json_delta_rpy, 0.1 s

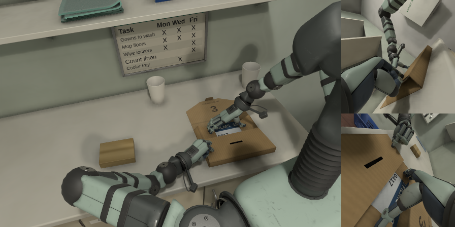R 465 -128 11, 1 2 -100, 19 98 2, 81, tips 15 -32 89, 17 110 90, 3 111 91, -11 111 88. L 388 -7 34, 21 -73 -65, -17 63 -76, 0, tips 18 -37 67, 14 -42 105, 5 -36 62, -8 -33 55. Base. Camera -82 313 737, 69 -26 -67, -40 -91 -7

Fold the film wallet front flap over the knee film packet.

{"right": {"position": {"x": 2.4, "y": 0.2, "z": 11.8}, "rotation": {"roll": 0.6, "pitch": -0.3, "yaw": 0.0}, "thumb": {"thumb_x": -0.3, "thumb_y": 4.1, "thumb_z": 2.9}, "index": {"index_x": 0.0, "index_y": -3.0, "index_z": 3.0}, "middle": {"middle_x": -0.2, "middle_y": -3.4, "middle_z": 2.6}, "ring": {"ring_x": 0.0, "ring_y": -4.0, "ring_z": 3.0}}, "left": {"position": {"x": 0.4, "y": 0.0, "z": -0.2}}}
